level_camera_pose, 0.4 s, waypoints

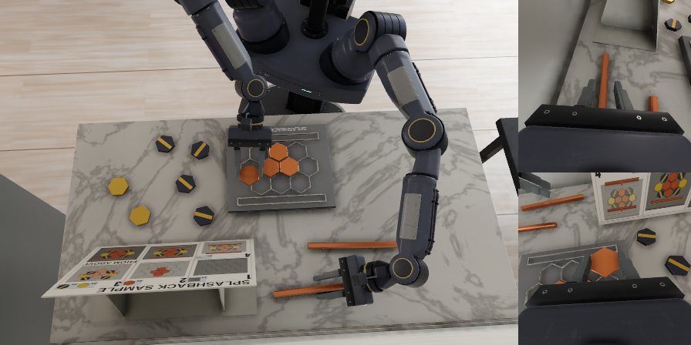R -18 995 401, -2 64 -77, -100 0 2, 49. L 160 1037 110, -78 62 -9, -12 0 99, 33. Base. Camera 1091, 1 93 37, 100 -1 0
R496749350498564423400500502049 L540759277422562491488500599033 B500500500

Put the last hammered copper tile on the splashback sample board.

R516755350504564423400500495039
